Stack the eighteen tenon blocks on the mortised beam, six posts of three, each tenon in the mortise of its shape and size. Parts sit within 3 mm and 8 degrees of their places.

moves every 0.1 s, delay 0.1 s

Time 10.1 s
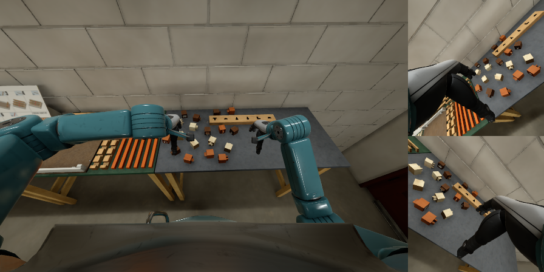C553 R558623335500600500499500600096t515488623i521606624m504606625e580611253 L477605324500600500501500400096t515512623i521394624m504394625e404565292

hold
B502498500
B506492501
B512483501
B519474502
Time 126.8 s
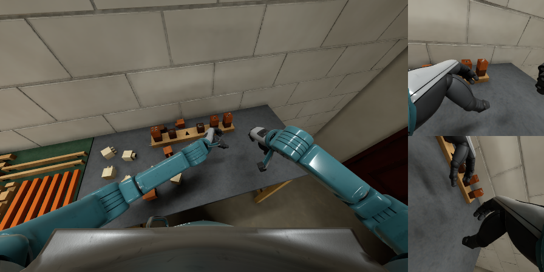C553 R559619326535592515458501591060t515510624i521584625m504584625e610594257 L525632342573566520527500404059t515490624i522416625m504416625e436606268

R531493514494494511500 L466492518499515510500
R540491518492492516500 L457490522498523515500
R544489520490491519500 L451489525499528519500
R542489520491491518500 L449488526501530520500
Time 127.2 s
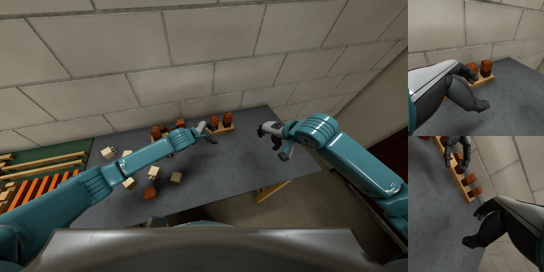C553 R573616332517598508450502586060t515509624i521584625m504584625e624581253 L509629348563577502501501400059t515490624i522416625m504416625e417589283

R533490516494494513500 L449487526503531521500
R522493510496497508500 L450486525505531520500
R510497504 L451486524508531519500
R503499501 L451487523510531518500
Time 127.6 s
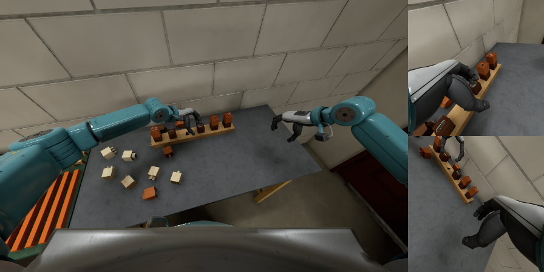C553 R584613337500600501443500582060t515509624i521584625m504584625e626576253 L490625357538591485463500407059t515490624i521416625m504416625e410571291

L452488521511529516500
L455490519511526513500
L464492515508518509500
L475495511504510505500
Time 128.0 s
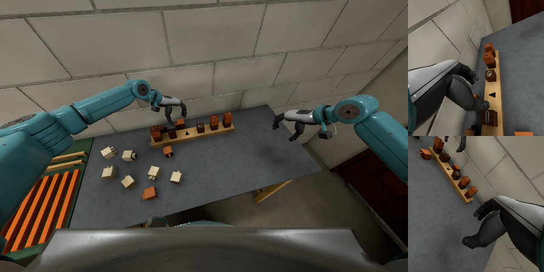C553 R585613337500600500443500582060t515509624i521584625m504584625e626576253 L468620366511599490429501430059t515490624i521416625m504416625e409564294

L487498506502504502500
hold
hold
hold
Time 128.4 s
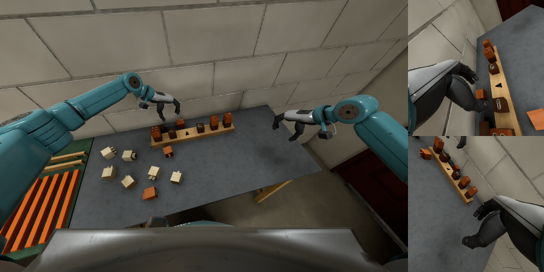C553 R584613337500600500443500582060t515509624i521584625m504584625e626576253 L461619369506600493423500437059t515490624i521416625m504416625e409563294

L500499500
hold
Re501503501 Le498499502
Re501506502 Le496501502
Re502507502 L500500500e496504502
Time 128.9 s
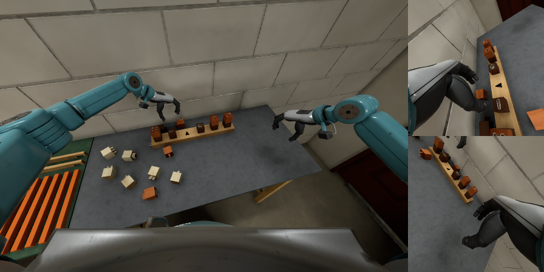C553 R584612337500600500443500582060t515509624i521584625m504584625e627576253 L461618369506600493423500437059t515490624i521416625m504416625e408562295

Re503507503 Le496506502
Re503508503 Le495508502
R500499500e503509504 L500499500e495509502
Re503510504 Le494509502
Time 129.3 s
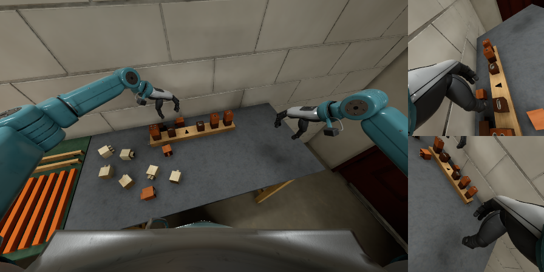C553 R584606336500600500443500582060t515509624i521584625m504584625e628574253 L461612368506600493423500437059t515490624i521416625m504416625e406560294

R500499500e503512505 Le494510503
Re503513505 Le494511503
Re503512506 Le494511503
R500499500e503512506 L500499500e495511503
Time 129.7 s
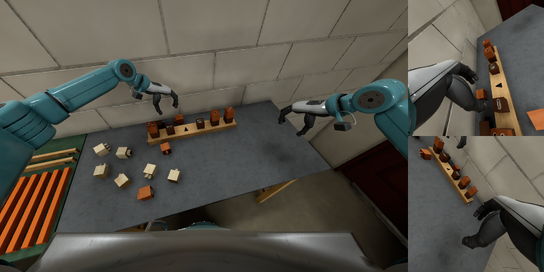C553 R584599334500600500443500582060t515509624i521584625m504584625e629571253 L461605366506600494423500437059t515490624i521416625m504416625e404556293

Re503512506 Le495512503
Re503513507 Le496512504
Re503513507 Le495512504
Re502514508 Le496512504
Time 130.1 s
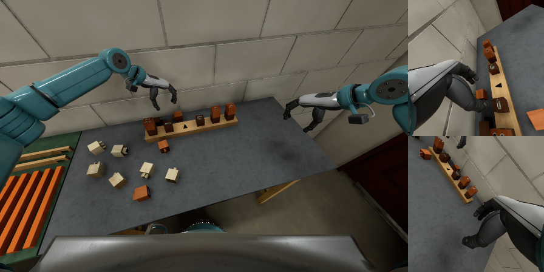C553 R584590332500600500443500582060t515509624i521584625m504584625e630568253 L461596363506600494423500436059t515490624i521416625m504416625e402553292

Re502514508 L500500500e496512504
Re502514508 Le496512505
Re502514509 Le496513505
Re501514510 Le497513505
